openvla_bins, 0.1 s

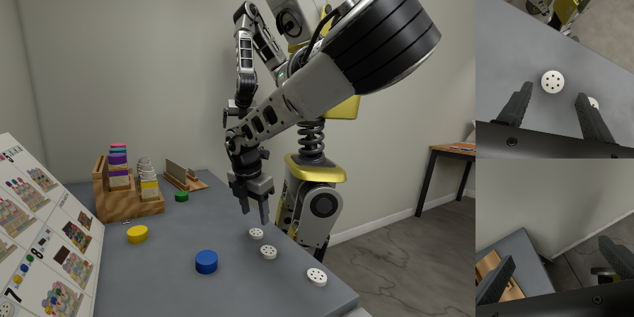R 4 -143 931, -12 57 81, 99 0 15, 110. L 45 143 559, 16 89 42, 67 21 -71, 57. Base. Camera 344, 4 -97 -25

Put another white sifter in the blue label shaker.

128 128 128 128 128 128 255 128 132 130 128 128 128 132 128 128 128
